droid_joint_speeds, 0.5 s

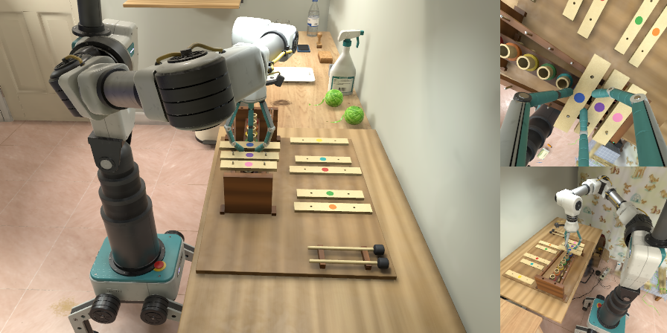R joints 119 44 -104 120 -75 82 -16, 408 -90 145, -1 4 -100, -1 -100 -4, 37, tips 0 -29 199, 20 12 198, -20 12 198. Torso joints 253. Base. Camera 433 -977 699, -2 82 -57, 100 3 0

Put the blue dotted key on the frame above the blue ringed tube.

[0.01, 0.00, 0.02, -0.01, 0.02, 0.02, 0.00, 0.77, 0.000, -0.024, 0.004, 0.016, 0.009, 0.003, -0.017, 0.010, 0.003, 0.000, 0.000, 0.000, 0.000]
